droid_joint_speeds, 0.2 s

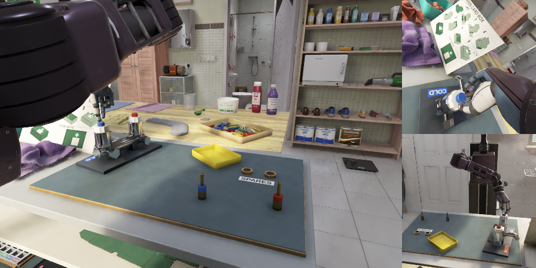R joints 107 4 -113 84 76 -47 62, 544 138 974, 0 0 -100, 86 50 0, 31, tips 13 18 104, 20 61 105, 5 61 105, -8 34 55, -17 33 50. Torso joints 639. Base. Camera -114 -383 1155, 92 26 -30, 27 -96 -1

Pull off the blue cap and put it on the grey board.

[-0.11, -0.02, -0.05, -0.01, -0.16, 0.05, 0.09, 0.74, -0.001, 0.027, -0.002, 0.000, -0.025, 0.000, 0.000, -0.025, 0.000, 0.000, 0.000, 0.000, 0.000, 0.000, 0.000, 0.000, 0.000, 0.000, 0.00]
